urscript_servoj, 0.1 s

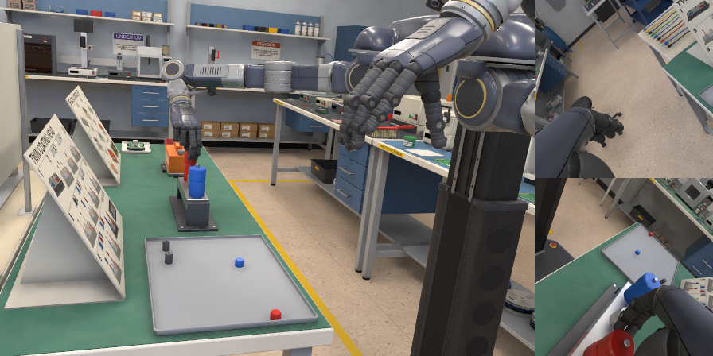R joints 57 85 -89 33 118 -106 -120, 477 -462 1012, -1 0 -100, -17 99 0, 29, tips 15 24 124, 23 68 126, 7 68 125, -10 43 56, -22 42 51. L joints 94 88 -46 112 94 -96 18, 361 380 1226, 0 0 -100, -100 0 0, 96, tips 15 12 123, 21 -106 124, 4 -106 125, -13 -107 122, -28 -104 102. Torso joints 644. Base. Camera 664 867 1314, -29 -92 -26, -96 28 8
servoj([0.9879, 1.4850, -1.5605, 0.5785, 2.0667, -1.8554, -2.0873]) # right
rq_move(178) # right
set_thumb([0.015, 0.024, 0.124]) # right
set_index([0.023, 0.068, 0.126]) # right
set_middle([0.007, 0.068, 0.125]) # right
set_ring([-0.010, 0.043, 0.056]) # right
set_little([-0.022, 0.042, 0.051]) # right
servoj([1.6453, 1.5434, -0.7990, 1.9608, 1.6421, -1.6811, 0.3146]) # left
rq_move(0) # left
set_thumb([0.015, 0.012, 0.123]) # left
set_index([0.021, -0.106, 0.124]) # left
set_middle([0.004, -0.106, 0.125]) # left
set_ring([-0.013, -0.107, 0.122]) # left
set_little([-0.028, -0.104, 0.102]) # left
set_torso([0.644])
set_base([0.000, 0.000, 0.0000])

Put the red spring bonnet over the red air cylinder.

servoj([0.9856, 1.4784, -1.5608, 0.5743, 2.0615, -1.8504, -2.0926]) # right
rq_move(219) # right
set_thumb([0.017, 0.038, 0.121]) # right
set_index([0.023, 0.061, 0.124]) # right
set_middle([0.006, 0.061, 0.123]) # right
set_ring([-0.010, 0.043, 0.055]) # right
set_base([0.000, 0.000, 0.0002])
